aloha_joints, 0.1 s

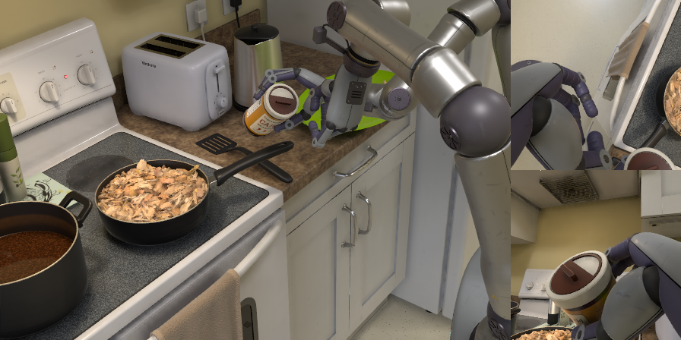R joints -32 15 128 19 -55 0, 546 -57 1148, 74 52 -43, 61 -26 74, 59, tips 17 10 137, 26 84 138, 6 87 138, -15 86 134. L joints -40 16 79 149 -81 -9, 434 21 1181, 67 -44 -60, 25 -62 74, 3, tips 17 -33 113, 25 -67 114, 6 -37 98, -11 -30 88. Camera 67 1181 1836, 33 -78 -53, -93 -35 -5
[-0.701, 0.282, 1.379, 2.599, -1.418, -0.160, 0.02, 0.017, -0.033, 0.113, 0.025, -0.067, 0.114, 0.006, -0.037, 0.098, -0.011, -0.030, 0.088, -0.550, 0.260, 2.241, 0.331, -0.968, 0.007, 0.56, 0.017, 0.010, 0.137, 0.026, 0.084, 0.138, 0.006, 0.087, 0.138, -0.015, 0.086, 0.134]

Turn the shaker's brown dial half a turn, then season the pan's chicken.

[-0.700, 0.324, 1.356, 2.608, -1.399, -0.138, 0.00, 0.017, -0.035, 0.113, 0.025, -0.067, 0.115, 0.005, -0.037, 0.099, -0.011, -0.031, 0.088, -0.572, 0.284, 2.291, 0.230, -1.014, -0.003, 0.42, 0.016, 0.038, 0.133, 0.025, 0.073, 0.136, 0.005, 0.076, 0.136, -0.015, 0.082, 0.133]
